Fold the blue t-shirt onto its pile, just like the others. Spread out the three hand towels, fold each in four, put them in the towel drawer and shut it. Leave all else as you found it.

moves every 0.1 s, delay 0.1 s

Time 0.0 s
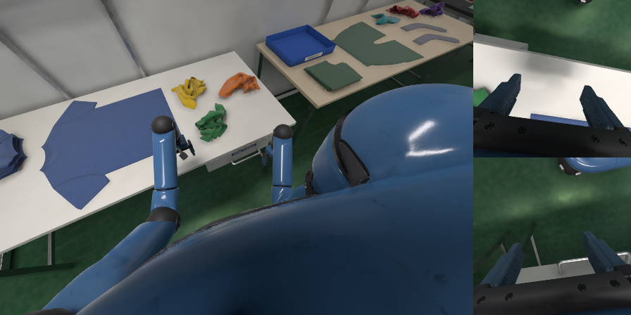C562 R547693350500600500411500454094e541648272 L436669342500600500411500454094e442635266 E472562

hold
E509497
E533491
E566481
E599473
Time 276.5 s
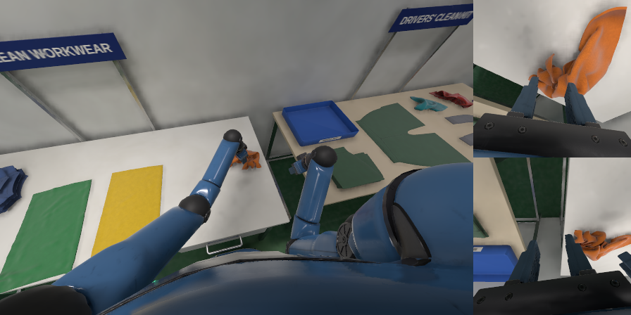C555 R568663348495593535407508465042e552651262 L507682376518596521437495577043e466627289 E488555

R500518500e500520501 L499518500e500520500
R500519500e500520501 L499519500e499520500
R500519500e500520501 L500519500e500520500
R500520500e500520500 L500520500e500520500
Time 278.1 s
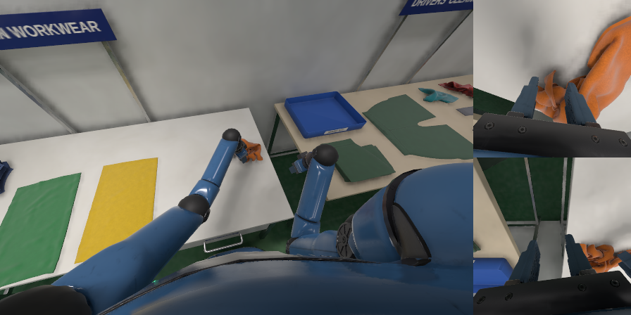C555 R569661348495593535407508465042e552649263 L507681377521595521439496579043e466626289 E488555

L503511507501504496495
L504512507501504497495
L504513505501505497500
L504511504501505497500
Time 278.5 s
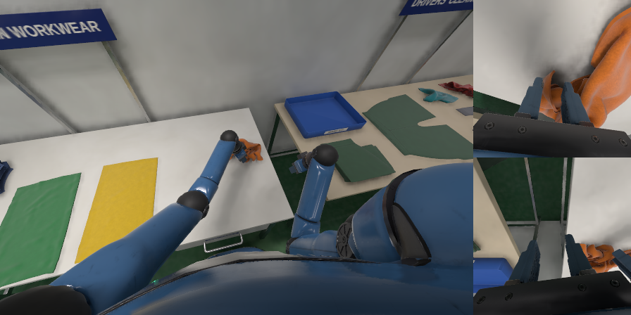C555 R569661348495593535407508465042e552649263 L508685379527594521444498582032e465623292 E488555

L503510503501503498500
L503510502
L503510501
L504509501500500500497
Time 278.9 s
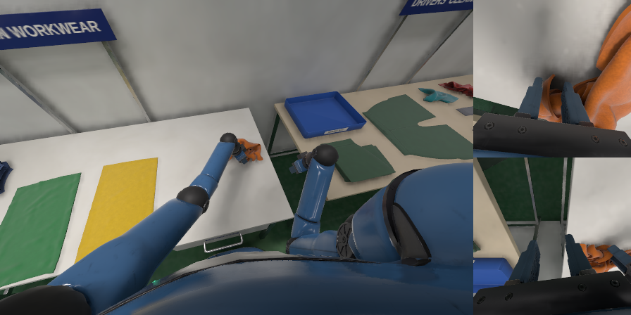C555 R569661348495593535407508465042e552649263 L510691381532593520448499586032e466621295 E488555

L503507501500500500497
L502504501500499500497
L501502500500499500497
hold
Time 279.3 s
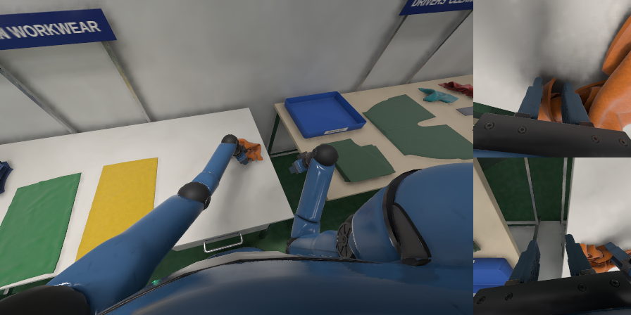C555 R569661348495593535407508465042e552649263 L511694381531593520448499585029e467618297 E488555

hold
hold
hold
L499500500500500500490
L498500499500500500490
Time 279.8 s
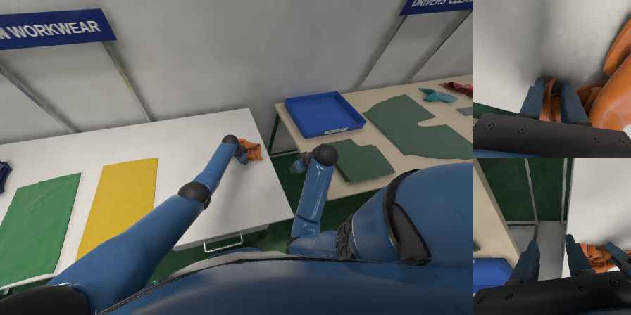C555 R569661348495593535407508465042e552649263 L511694381531593521448499585022e467618297 E488555

L498500499500500500491
L499500499500500500490
L499500500500500500490
L499500499
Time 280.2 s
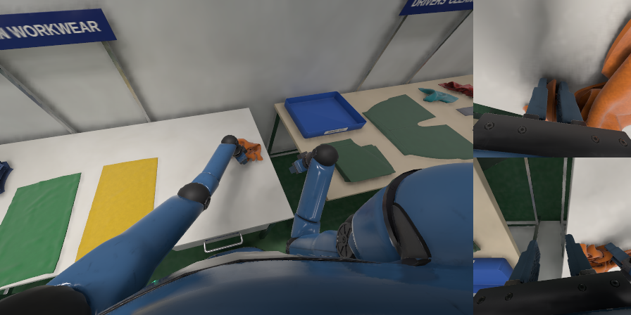C555 R569661348495593535407508465042e552649263 L511694381531593520448499585019e466619296 E488555

L499499500500500500491
hold
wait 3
L500500499
hold
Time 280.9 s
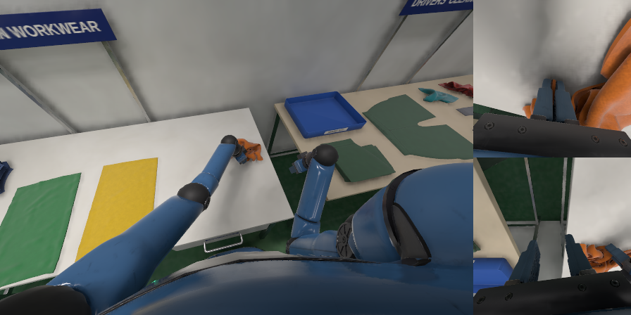C555 R569661348495593535407508465042e552649263 L510694381531593520448499585008e466619296 E488555

hold
hold
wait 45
L499495499
L498490497
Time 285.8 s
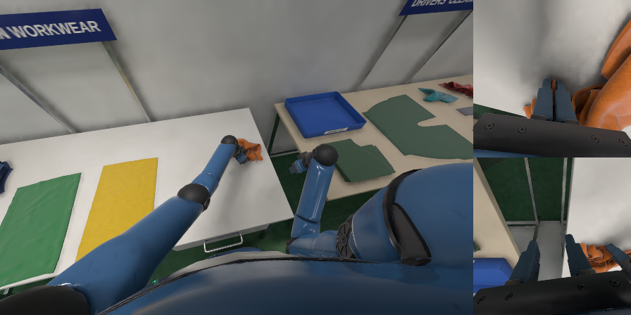C555 R569661348495593535407508465042e552649263 L510694381531593520448499585008e466619296 E488555

L496487494
L495487492
L493489490499499501500
L490492488498497502500
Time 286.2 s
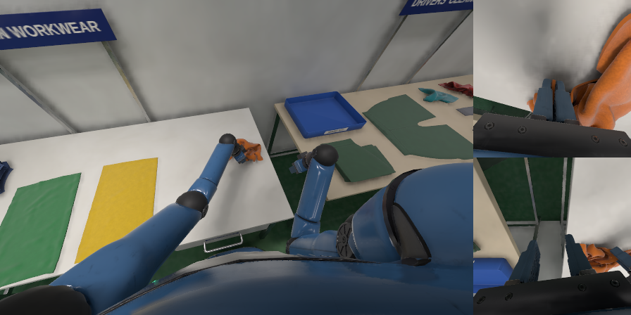C555 R569661348495593535407508465042e552649263 L508689378531593520448499585008e464624292 E488555

L487495484498495502500
L484495480498495502500
L481495476498496502500
L479494474498496502500
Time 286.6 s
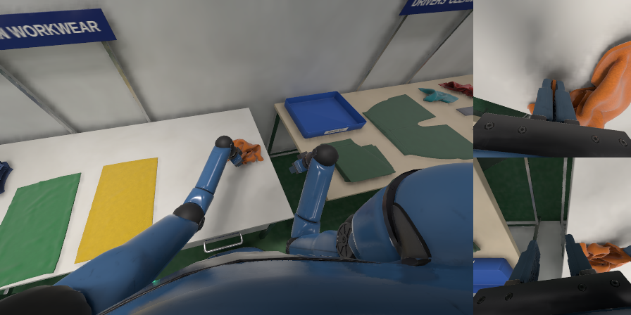C555 R569661348495593535407508465042e552649263 L502686370527594520442499581008e461631284 E488555

L477495471497495502500
L476496470497495502500
L474496469498496503500
L474496468498496503500
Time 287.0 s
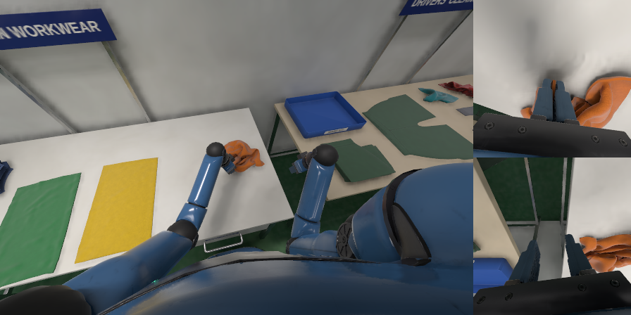C555 R569661348495593535407508465042e552649263 L491684358522596518436500577008e456639273 E488555

L474496468497496502500
L474497468497496502500
L475498470498495503500
L476498471498495503500
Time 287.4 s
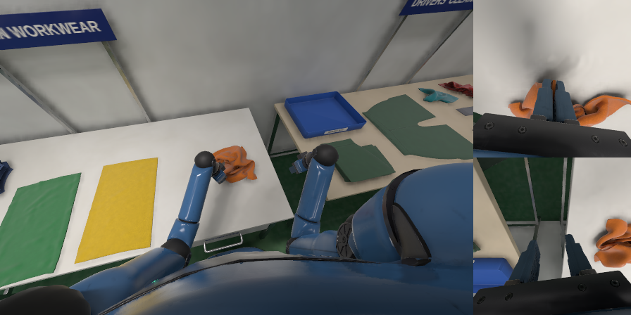C555 R569661348495593535407508465042e552649263 L480682344518597517431500573008e451645260 E488555

L478498474497496502500
L480498477497496502500
L484498480498495503500
L487499483498495503500
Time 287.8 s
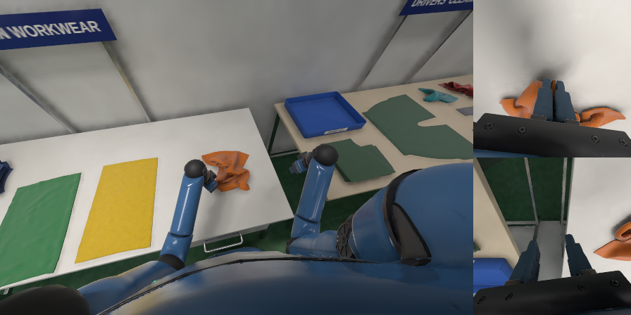C555 R569661348495593535407508465042e552649263 L470681333513598515426500568008e447648250 E488555

L490499488497496503500
L493499493497496502500
L497500497
L499500499500499501500
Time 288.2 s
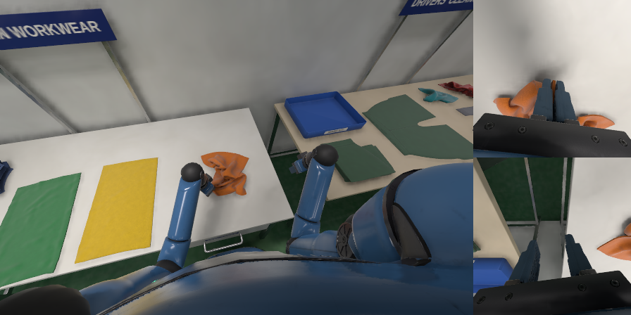C555 R569661348495593535407508465042e552649263 L466681328509599512422500563008e446649247 E488555

hold
hold
R496501498499497499500
R490503496498493498500
